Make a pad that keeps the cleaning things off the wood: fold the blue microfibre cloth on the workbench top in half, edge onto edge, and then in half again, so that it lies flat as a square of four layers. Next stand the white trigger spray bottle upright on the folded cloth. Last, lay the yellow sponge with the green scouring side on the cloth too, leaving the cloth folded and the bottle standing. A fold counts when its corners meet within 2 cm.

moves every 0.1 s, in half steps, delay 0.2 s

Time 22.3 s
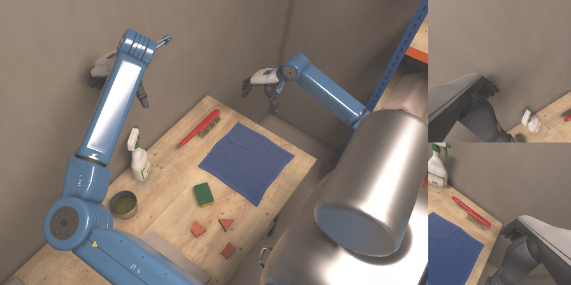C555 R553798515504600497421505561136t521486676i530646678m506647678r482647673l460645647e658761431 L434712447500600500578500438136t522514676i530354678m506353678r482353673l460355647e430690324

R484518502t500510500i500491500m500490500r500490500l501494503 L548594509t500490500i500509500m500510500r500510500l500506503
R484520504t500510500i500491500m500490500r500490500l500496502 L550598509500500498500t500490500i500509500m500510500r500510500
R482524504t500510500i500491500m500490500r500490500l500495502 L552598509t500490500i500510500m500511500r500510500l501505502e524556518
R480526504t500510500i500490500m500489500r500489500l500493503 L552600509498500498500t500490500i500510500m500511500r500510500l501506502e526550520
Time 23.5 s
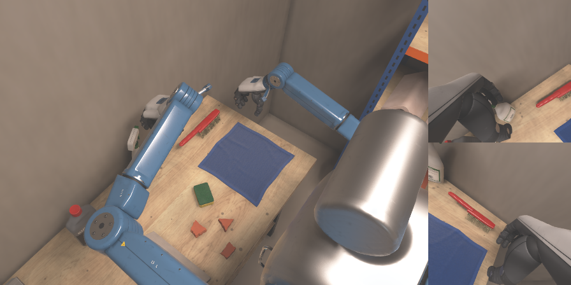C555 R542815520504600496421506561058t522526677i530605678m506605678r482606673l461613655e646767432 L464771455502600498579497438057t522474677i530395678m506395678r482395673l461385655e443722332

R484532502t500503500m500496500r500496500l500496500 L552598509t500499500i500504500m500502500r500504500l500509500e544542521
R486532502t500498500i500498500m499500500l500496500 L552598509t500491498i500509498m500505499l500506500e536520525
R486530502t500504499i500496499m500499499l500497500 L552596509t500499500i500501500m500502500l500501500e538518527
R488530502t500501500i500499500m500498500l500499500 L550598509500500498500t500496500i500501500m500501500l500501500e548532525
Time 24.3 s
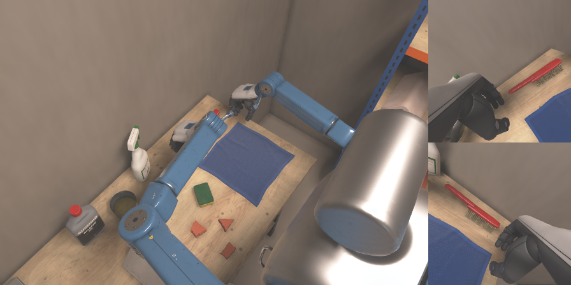C555 R536830522504600496421506561039t522537676i530595678m506598678r482598673l461601655e638771431 L486815461504600496579495438031t522458675i530407677m506404677r483402673l461399655e461738340

R500516496 L518580500
R500510498 L508564498
R500504496 L500538496
L500514496
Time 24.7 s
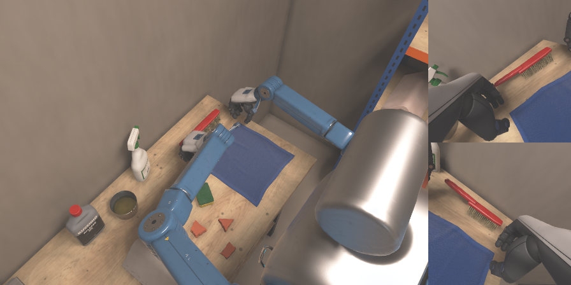C555 R536834522504600496421505561039t521536676i530597678m506597678r482598673l461601655e637772430 L490832462504600496579495438040t522464676i530403678m506403678r483402673l461399655e470746340

hold
R500496498
hold
hold
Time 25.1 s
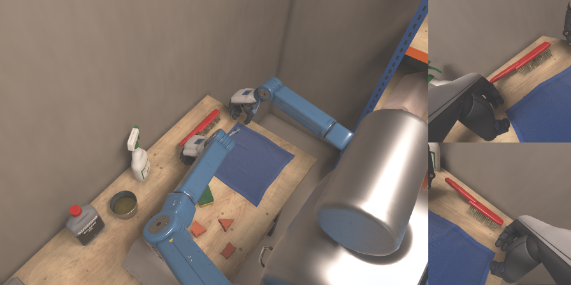C555 R536834522504600497421505561039t521536676i530597678m506597678r482598673l461601655e637772430 L490834461504600497579495438040t521464676i530403678m506403678r483402673l461399655e471748340

hold
L500494496
hold
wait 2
R492516494 L504514506
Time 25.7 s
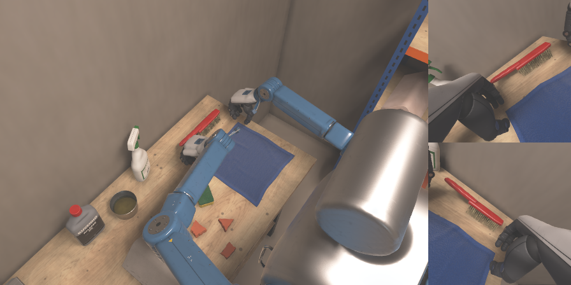C555 R536834522504600497421505561039t521536676i530597678m506597678r482598673l461601655e637772430 L490834461504600497579495438040t521464676i530403678m506403678r483402673l461399655e470748340

R484534494 L508532514
R480546492 L510544516e546504527
R484542496 L506544512
R490538494 L502538506
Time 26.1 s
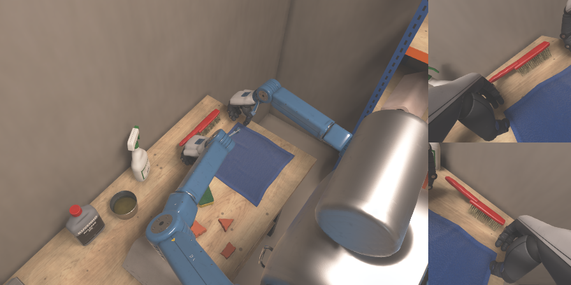C555 R533840522504600496421506561039t521536676i530597678m506597678r482598673l461601655e634774429 L492840464504600497579495438040t521464676i530403678m506403678r483402673l461399655e475748342

R498528494 L502528498
R502518492m500501500 L500512496
R504518492 L500508494
Ri501503501m500501501
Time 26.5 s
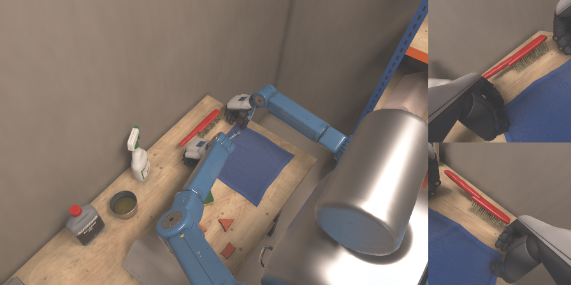C555 R531844522503600497421504561038t521536676i529595677m506596677r482598673l461601655e632775428 L492845465504600497579496438040t521464676i530403678m506403678r483402673l461399655e479750344

Ri501504501m500501501
R504516492t500501500i501502501m500500501r500498500l500498500 L500506496t500499500i500501500m500502500r500502500l500502500
R506510490t500504501i500498501m500496501r500495500l500495500 L502504494t500496500i500504500m500505500r500505500l500505500
R508504490t500504500r500495500l500495500 L504502492498500498500m500505500l500505500
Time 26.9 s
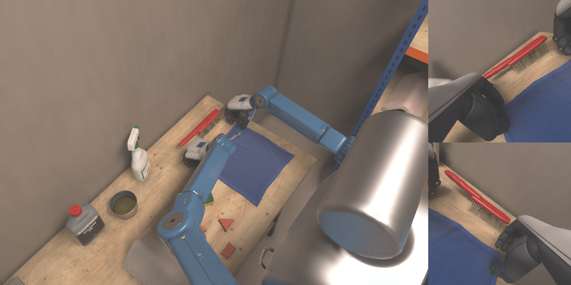C555 R532845522503600498421504562038t521536676i530595677m506596678r482597673l461600655e632775428 L492845465503600498579496438039t521464676i530403678m506404678r483403673l461400655e480750344

R508504488498500496500t500505500i500496500m500495500r500495500l500495500 L506502490496500498500t500496500m500505500r500505500l500505500
R510506488t500506500i500493500m500494500r500495500l500494500 L506502490t500496500i500504500m500505500r500505500l500505500
R510506488496500496500t500505500m500494500r500495500l500494500 L506502490496500496500i500504500m500505500r500505500l500505500
R510506488496498494500t500505500i500493500m500494500r500495500l500494500 L506502488t500496500i500504500m500505500r500505500l500505500
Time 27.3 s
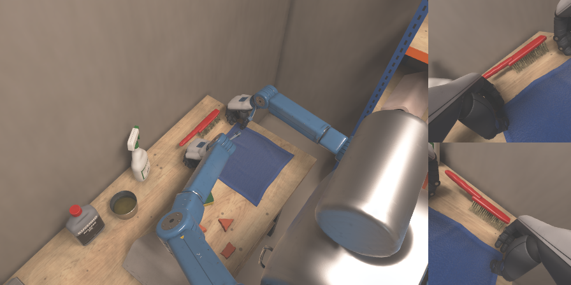C555 R532844521503600497421504562029t521541677i530593679m506590678r482590673l461593655e633775428 L493845465504600497579495438030t522459676i530406678m506410678r483409673l461406655e479750344

R508506490t500505499i500492499m500494499r500495500l500494500 L506502490i500505500m500505500r500505500l500505500
R508506490498500494500t500505499i500492499m500494499r500495500l500494500 L506502490498500498500t500496500m500505500r500505500l500505500
R510506490496500494500t500505500i500493500m500495500r500495500l501494500 L506502490496500496500t500496500i500505500m500505500r500505500l500505500
R510506490i500495500m500496500r500495500l501494500 L506502490496500496500t500496500i500505500m500505500r500505500l500506500
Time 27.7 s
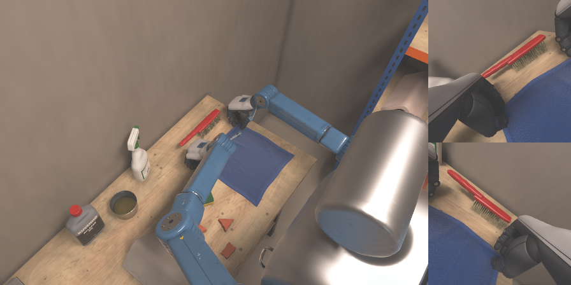C555 R533844520505600496421507562013t521548676i530584678m506581678r482583673l460584655e633775428 L494845464506600496579493439018t522454676i530411678m506418678r483417673l461414655e479750343

R510506490496500494500t500503500i500494499m500495500r500495500l500494500 L506504492496500496500t499496500i500505500m500506500r500505500l500506500
R508506490496500494500t500505500i500493499m500495500r500495500l500494500 L508504492494500494500t499496500i500506500m500506500r500505500l500506500
R508506492496500494500i500494500m500495500r500495500l500494500 L508504490t500496500i500506500m500506499r500505500l500506500
R508504492t500505500i500494500m500495500r500495500 L508504490t500496500i500506500m500506499r500505500l500506500
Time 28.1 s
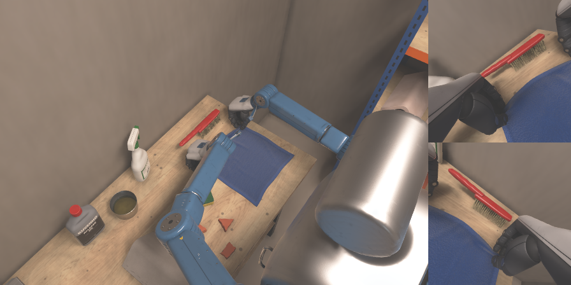C555 R535844519508599493422510561003t521552677i530577678m506575678r482576673l461576656e633774429 L495845463509599494578489439007t521449676i530418678m506425678r482423673l460422655e479750343

R508504492t500506500i500494500m500494500r500495500 Lt500495500i500506500m500505500r500505500
R506504492t500507499i500493499r500496500 L504500492t500495500i500506500r500504500
R506494490t500508498m500497498 L504490492t500494500i500507500
R506480488t502521493i499488495m500493496 L506476494t500493500i500507499
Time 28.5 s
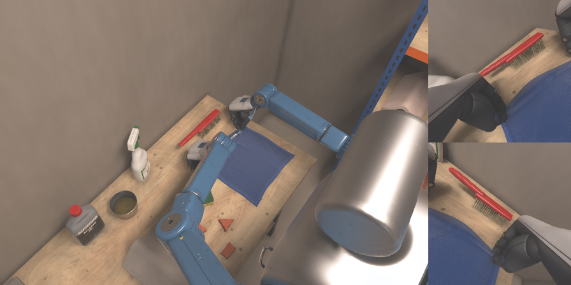C555 R535844519509599493422511561000t521553678i530574679m506572679r482570673l461573655e634774429 L496845462509599493578489439000t522446677i530424679m506429679r482429673l460427655e479750343

R508462488t503532488i498483493m501491495 L510462494t500492499e492484508
R508452486t503535486i498482492m501490495 L514454490
R512452484 L516454486t501487496i499509497m500504498
R514462482 L516462486t502477491i499515494m500506496
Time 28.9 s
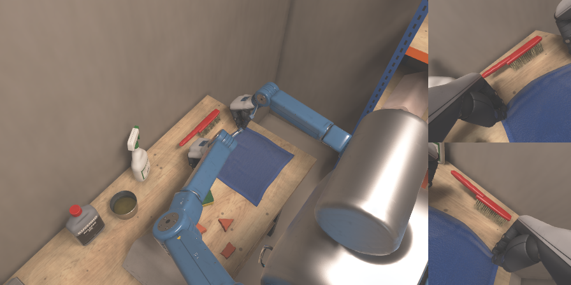C555 R537837517509599493422512561000t521553678i531571678m505571678r482570673l461573655e637773429 L498838462509599493578489439000t521442678i530427679m506430679r482430673l460427655e476749342

R510476488 L512478490t504469487i498519492m501508495
hold
L500498498
Lt500501500i499500499m499496500r500496500l501496500
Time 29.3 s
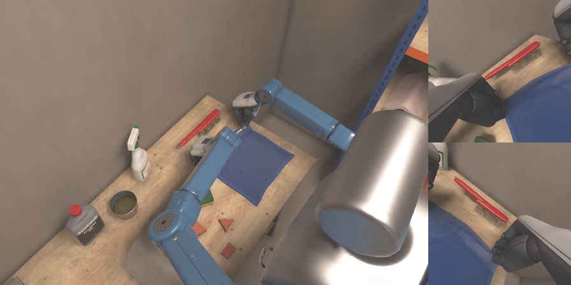C555 R539834515509599493422512561000t522555677i532573679m505571678r482570673l461573655e640772429 L500834460509599493578488439000t521439677i530427679m506431678r482430673l460427655e474748342

hold
hold
Lt502485495i499509497m500502499
Lt502486495
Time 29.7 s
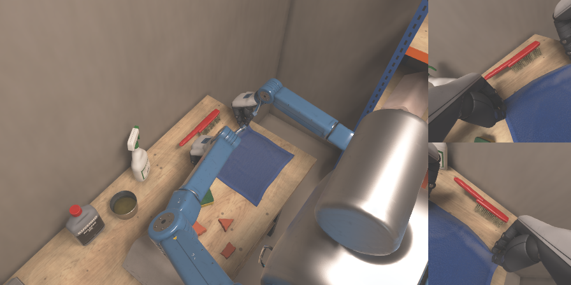C555 R538834515509599493422512561000t522555677i532573679m505571678r482570673l461573655e640772429 L499834460509599493578488439000t520441677i530425678m505427677r482426673l461423655e474748342

L502498496t502493498i500505498m501501500
Lt501500500i500502499m501500500
hold
Lt501499499
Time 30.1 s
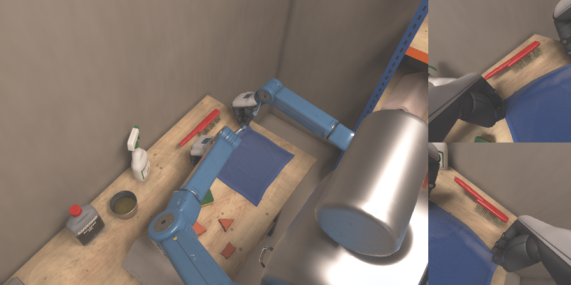C555 R539834515509599493422512561000t522555677i532573679m505571678r482570673l461573655e640772429 L500834460509599493578488439000t520440676i530425679m506427678r482426673l461423655e474748342

hold
Lt501497499
Li500503499
L498498498t501499499i500500499m499498500r500498500l499498500
L494502504502500502500t501510500i500489501m499489501r499489500l499491500
L492504508502500504500t500522501i501483501m500481501r500482501l500487500
L490508512502500506500t500523501i500480500m501486499r500480500l500486500
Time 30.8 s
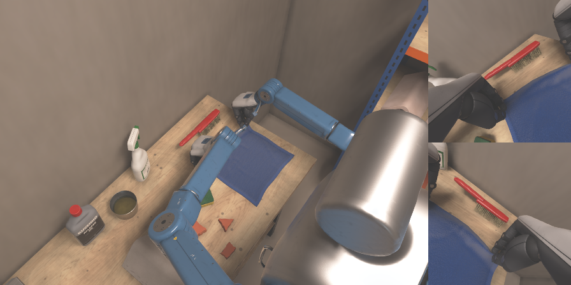C555 R539834515509599493422512561000t522555677i532573679m505571678r482570673l461573655e640772429 L499835461509599493578489439005t521446676i530419679m505420678r482418673l461417655e474748342

L486508514502500508500t500514500m500487500r501489499l501489500
L486510514502500508500r500494499l500490500
L488510512504500506500r500498500
L488512510504500504500
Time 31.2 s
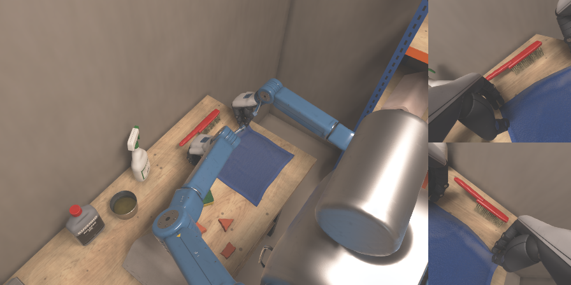C555 R539834515509599493422512561000t522555677i532573679m505571678r482570673l461573655e640772429 L496837465504600494579493439040t521464676i530403678m506404678r482403672l461401655e478747345

L488514506
L492514504i500501500
L496514502
L498514500
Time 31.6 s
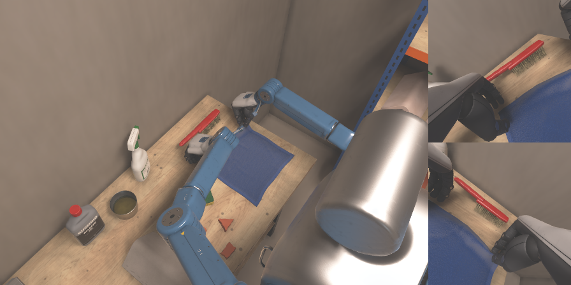C555 R538834515509599493422512561000t522555677i532573679m505571678r482570673l461573655e640772429 L494841467503600494579494438041t521465676i530403678m505403678r482402673l461400655e480748346

L498512498e518496512
L498510496t500499500
L498506498
L500508496
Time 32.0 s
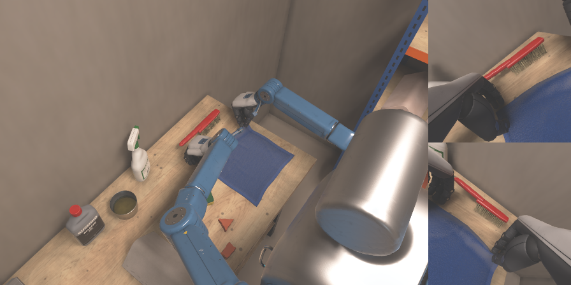C555 R539834515509599493422512561000t522555677i532573679m505571678r482570673l461573655e640771429 L493844467503600495579495438040t521464676i530403678m505403678r482402673l461400655e482748346

L500508496
L502508496
L502508496i500499500
hold
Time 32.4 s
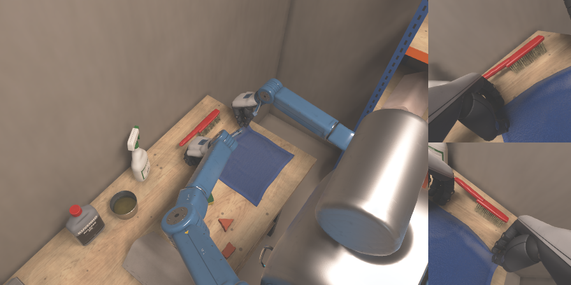C555 R539834515509599493422512561000t522555677i532573679m505571678r482570673l461573655e640771429 L493845467503600495579495438039t521464676i530404678m505403678r482402673l461400655e483748346

hold
L502506494t500499500i500500501m500502499r500502500l500502500
L506506492t500496500i500503500m500506499r500505500l500505500
R500496498 L508506490496500498500i500504500m500505500r500505500l500505500
L508506488t500496500i500505500m500504500r500505500l500505500
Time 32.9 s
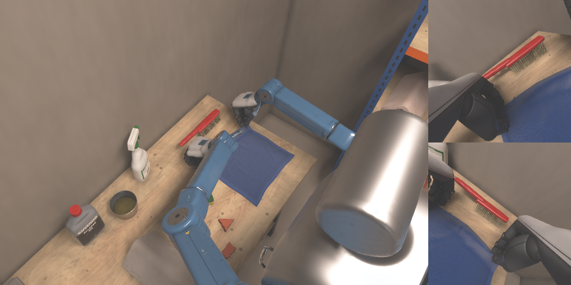C555 R539834515509599493422512561000t522555677i532573679m505571678r482570673l461573655e640771429 L493845467502600496579496439037t521463676i530404678m505406677r482404673l461402655e483749346

L508506488t500496500m500504500r500505500l500506500
L508506488496500496500i500506500m500505500r500505500l500506500
L508508488t500496500i500506499m500504500r500505500l500506500
L508508488496500496500t500496500i500507499m500504500r500505500l500506500
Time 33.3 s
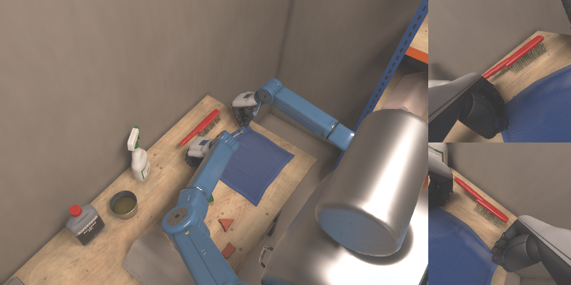C555 R538834515509599493422512561000t522555677i532573679m505571678r482570673l461573655e640771429 L494845467502600495579495439028t521458676i530406678m505411678r482410673l461409655e483749346

L508508488494502496500t500496500i500506500m500505500r500505500l500506500
L508506490494502494500t500496500r500505500l500506500
L508508490494500494500t500496500i500505500m500505500r500505500l500506500
L508508488494500494500t500496500i500506499m500505500r500505500l500506500
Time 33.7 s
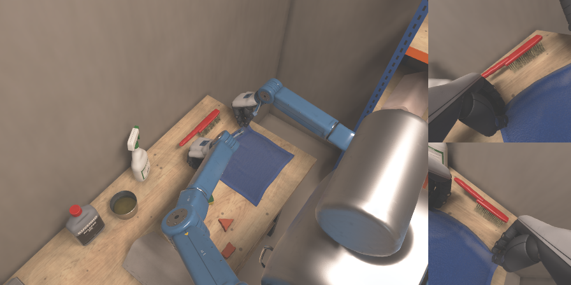C555 R538834515509599493422512561000t522555677i532573679m505571678r482570673l461573655e640771429 L496845466505600494578492438016t521453676i530413678m505418678r482418673l461418655e482749346

L508508486t500496500i500507499m500505500r500505500l500506500
L506508488t500496500i500505500m500505500r500505500l501506500
L504506490496500498500t500496500i500504500m500505500r500505500
Lt500495500i500504500m500505500r500505500
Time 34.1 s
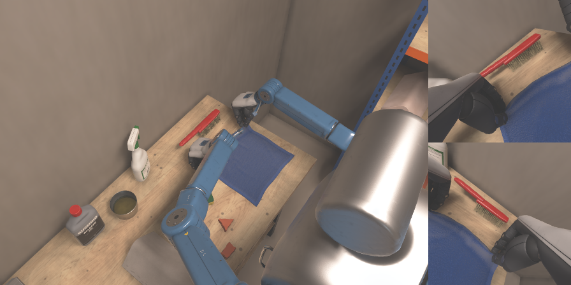C555 R538834515509599493422512561000t522555677i532573679m505571678r482570673l461573655e640771429 L497845465507599492578490439006t521448677i530419678m505424678r482424673l461425656e482749346

Lt500494500i500505500m500506500r500504500
L504504492t500493500i500505500
L506494492500500498500t500497499i500507499
L506482492502500496500i500507499
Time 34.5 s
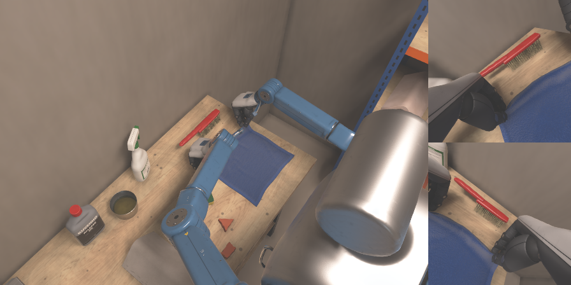C555 R538834515509599493422512561000t522555677i532573679m505571678r482570673l461573655e640771429 L497845465507599491578489439001t521447678i530421679m505428679r482429673l461427655e482749346

L508466490i500507499
L512454490502500498500t501484496i499505498m501505498e484486502
L518452488t502474491i499510495m501507496e486484506
L516458486t504466487i499514493m501509495
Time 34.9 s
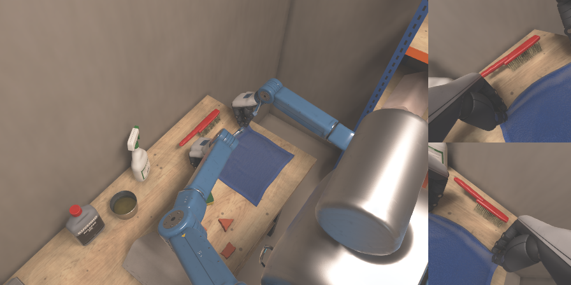C555 R538834515509599493422512561000t522555677i532573679m505571678r482570673l461573655e640771429 L498841464509599493578488439000t521448678i530427679m505429679r482430673l461428655e478749344

L512474490
L506488496t504473489
hold
Li497515494
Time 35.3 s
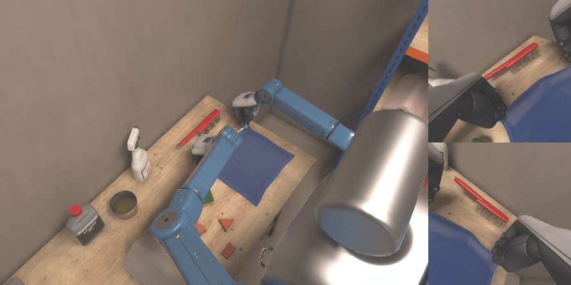C555 R538834515509599493422512561000t522555677i532573679m505571678r482570673l461573655e640771429 L501834462509599493578488439000t521436675i531426678m506431678r482430673l461428655e476748343

hold
hold
Lt502491497i499509497m500500498r500496500l500496500
hold
L500498496t502488496i499511496m501501498
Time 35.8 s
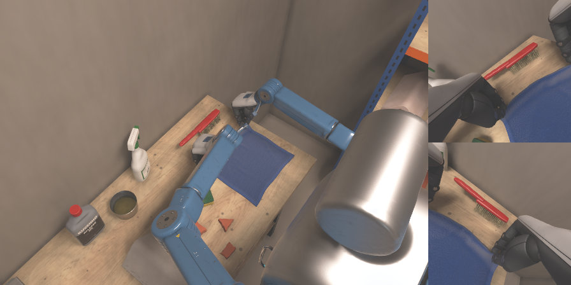C555 R538834515509599493422512561000t522555677i532573679m505571678r482570673l461573655e640771429 L501834462509599493578488439000t521436675i530424679m505430678r482429673l461427655e476747344

Lt503487495i498512495m501503498
Lt502494497i499508497m500501499
Lt501500499i499505498m499500500
Lt500504500i500502499m499499501
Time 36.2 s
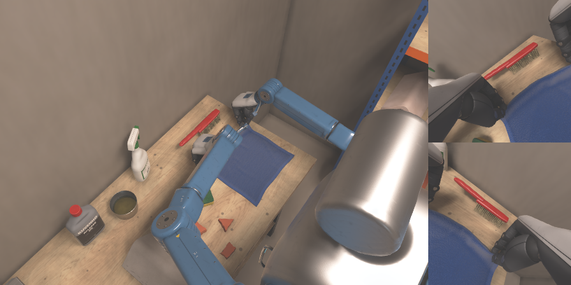C555 R538834515509599493422512561000t522555677i532573679m505571678r482570673l461573655e640771429 L501834462509599493578488439000t521435675i531424679m506428677r482426673l461424655e476747344

R510488488498500498500 L508488488498500498500
R524476476496500494500 L522476476496500494500
R543460463494500492500 L539462463494500492500
R559452451492500490500 L553454449492500490500e488498494
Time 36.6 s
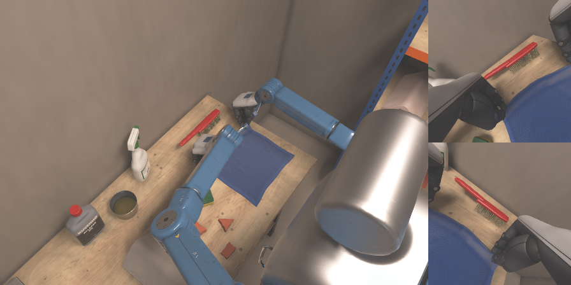C555 R540832513511599491422514561000t522555677i532573679m505571678r482570673l461573655e642771429 L503832460511599491578486439000t520439675i531425678m505427678r482426673l461424655e475748343

R571454441492500490500e554480491 L565454441492500490500e490502492
R579466437492500490500e560482481 L571464435492500492500m501500500e496508490
R581480433492500492500e564484473 L573480431492500494500e504518490
R581492433492500492500e564482469 L575494431492500494500e510522488
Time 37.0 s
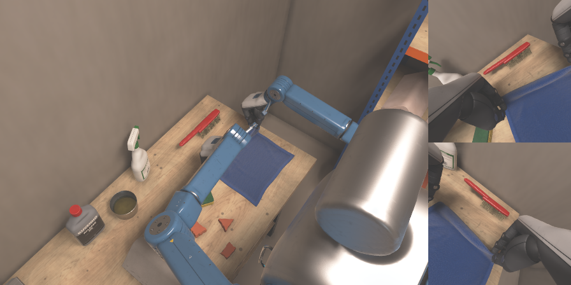C555 R554824502517598488423521561000t522555677i532573679m505571678r482570673l461573655e655767426 L515824449517598488577479440000t520439675i531425678m505427678r482426673l461424655e471749339

R579508433492500492500e561484463 L575510433492502492500e516528488
R579524435492498492500e555488459 L571524435492502492500m500501499e522530486
R571544441490498490500 L563544441492500492500e526534484
R561560449490500490500 L553562449492500492500e530536484
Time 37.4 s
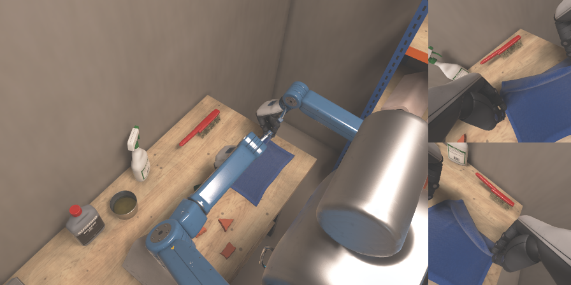C555 R570825489521597484424526560000t522555677i532573679m505571678r482570673l461573655e670764416 L531825436521596484576474441000t520439675i531425678m506427678r482426673l461424655e473755335

R543564463492500492500 L537566463492500492500e528532486
R526558476494500492500 L522558476494500494500i499502500e522524492
R512538488 L510534488496500496500
L504514494
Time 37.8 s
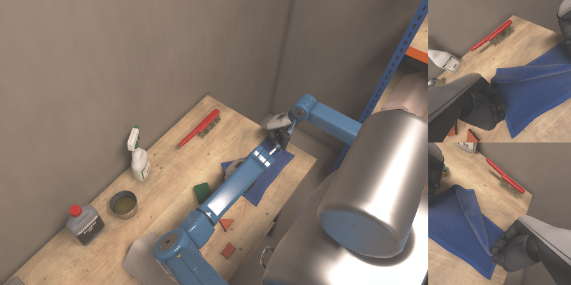C555 R580837481526594479425533558000t522554678i532573679m505570678r482570673l461573655e674764410 L539837428526594480575467442000t520439675i531425678m506427678r482426673l461424655e477761331

Lt501499500
R502496496
hold
L500498498
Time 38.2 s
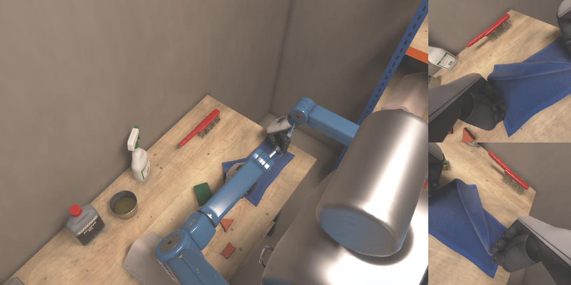C555 R580839481527594479426534558000t522554678i532573679m505570678r482570673l461573655e674765410 L540840428527594479574466442000t520440675i530425679m506428678r482426673l461424655e478762331

hold
L498494500502502500500t501500500i500501499m500499500l499499500
L488478508504508500500t501507501i500494500m500493500r499493500l499492500
L476462520506516502500t501520502i501483501m500486501r500487500l497483501
L466452531508524504500t501525501i500480501m500482500r500481500l500480500
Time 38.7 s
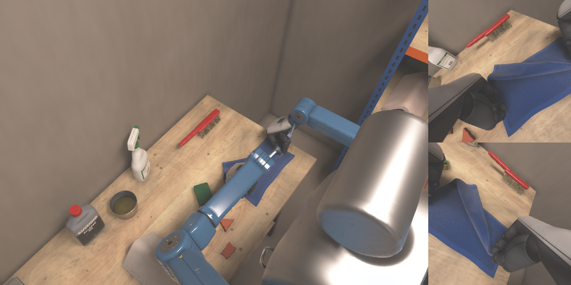C555 R581840481527594479426534558000t522554678i532573679m505570678r482570673l461573655e674765410 L540839428526594479574466441000t520440675i530425678m506427678r482426673l461423655e477761331

L461454541508530506500t500519500i500484500m500487499r501488499l501488499
L461466549510532506500t500509500i499491499m500487500r500488500l502490499e476458524
L465480555510532506500e484460524
L467492556512532506500e490468522
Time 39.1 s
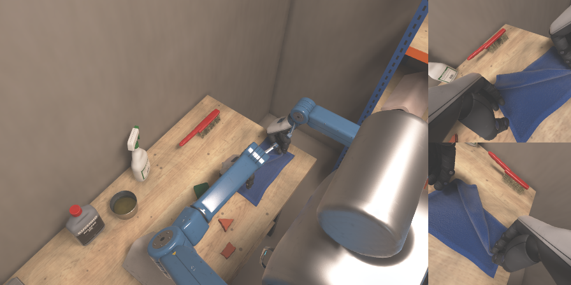C555 R581839481527594479426534558000t522554678i532573679m505570678r482570673l461573655e674765410 L532831436519596480563472428039t521465676i530403679m506407677r483407672l461402655e471754334

L469496558512532506500t500499500m500499500e496474520
L467498558514532506500e496478518
L467500558514532504500e506494510
L465500555514532504500e514508506
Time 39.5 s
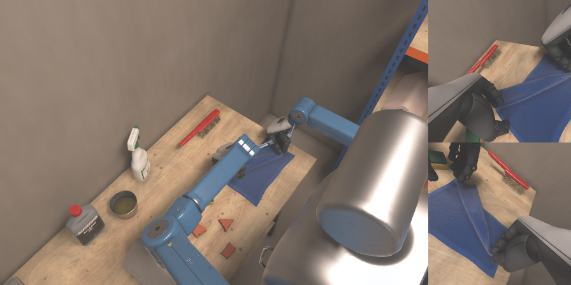C555 R581840481527594479426534558000t522554678i532573679m505570678r482570673l461573655e674765409 L525830448510598482545480413044t521466676i530401678m506401678r482401673l461397655e469748339

L469502552512530504500
L475500542512524504500
L484498530510516504500
L492498514506508502500
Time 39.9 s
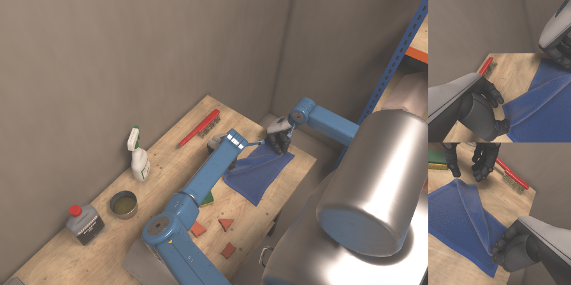C555 R581839481527594479426534558000t522554678i532573679m505570678r482570673l461573655e674765409 L517830461503599488523488403044t521466676i530401678m506401678r482401673l461397655e470747340

hold
hold
hold
L508518500504500502500
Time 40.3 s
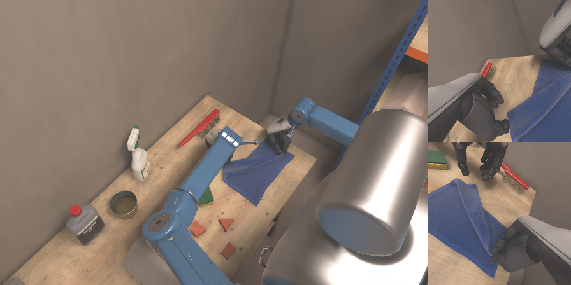C555 R581839481527594479426534558000t522554678i532573679m505570678r482570673l461573655e674765409 L516830464502600490519490402044t521466676i530401678m506401678r482401673l461397655e470746340

L514536504506500504500
L518548506506500504500
L514544506506500504500
L508540502
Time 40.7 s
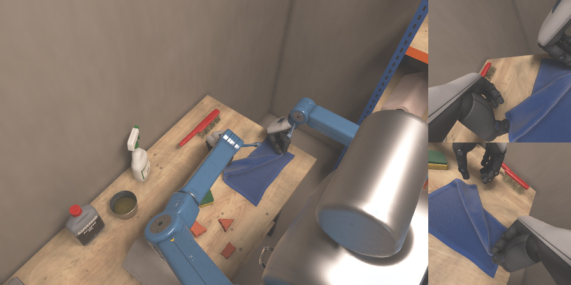C555 R581839481527594479426534558000t522554678i532573679m505570678r482570673l461573655e674765409 L518836465500600493520493402044t521466676i530401678m506401678r482400673l461397655e474749341

L504534498504500500500
L500526496
L500522494
L500510496
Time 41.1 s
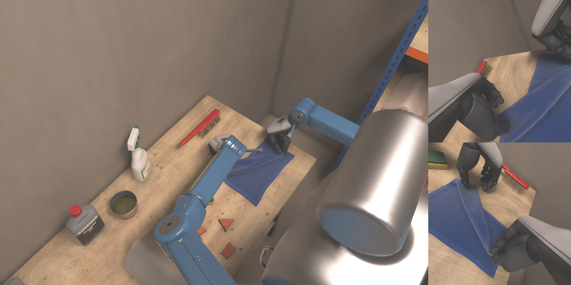C555 R581839481527594479426534558000t522554678i532573679m505570678r482570673l461573655e674765409 L519844466499600495519495402044t521466676i530401678m506401678r482401673l461397655e478753340

hold
hold
R500498498 L500506492t500499500i500501500m500502500r500502500l500501500
L500504490t500495500i500504500m500505500r500505500l500505500
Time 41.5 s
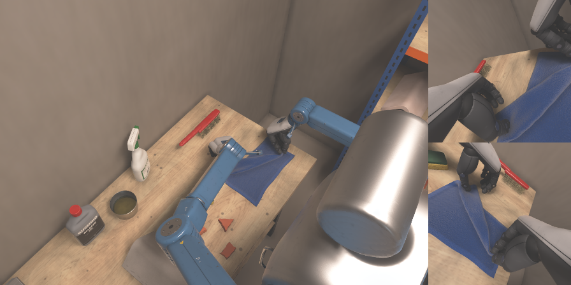C555 R581839481527594479426534558000t522554678i532573679m505570678r482570673l461573655e674765410 L519845466499600496520496402043t521466676i530402678m506401678r482401673l461397655e478753340

L500504488496500500500m500505500r500505500
L500504486t500496500i500505500m500505500r500505500l500505500
L500504486t500496500i500505500m500505500r500505500l500505500
L502506486496500500500i500505500m500505500r500505500l500505500
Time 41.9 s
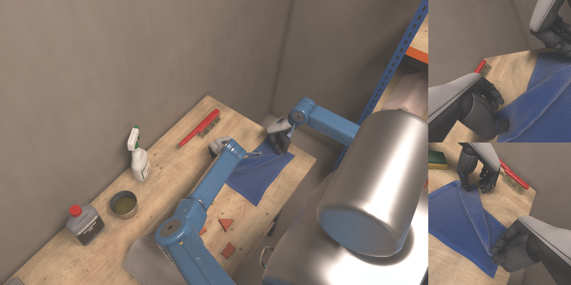C555 R581839481527594479426534558000t522554678i532573679m505570678r482570673l461573655e674765410 L519845466500600496520496402036t521462676i530403678m506406678r482405673l461402655e478754339

L502506486494500500500t500497500i500506500m500505500r500505500l500505500
L502506486t500496500i500506500m500505500r500505500l500505500
L502506488494500500500i500507499m500505500r500505500l500505500
L500506488494500500500t500496500i500507499m500505500r500505500l500505500
